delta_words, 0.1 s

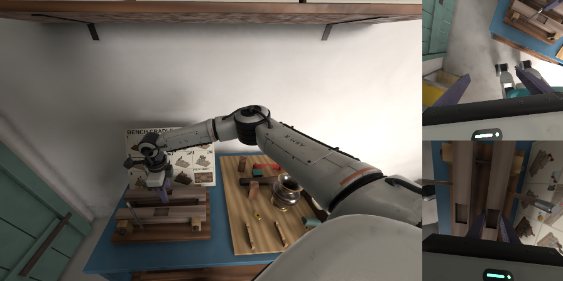R -182 516 343, 0 100 0, -5 0 100, 39. L -318 255 -21, 0 100 0, 84 0 55, 128. Base. Head -33 35. Camera 602, 0 58 82, 100 0 0

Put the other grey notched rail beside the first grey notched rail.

R down 7 close 10 L right 0 B500500500
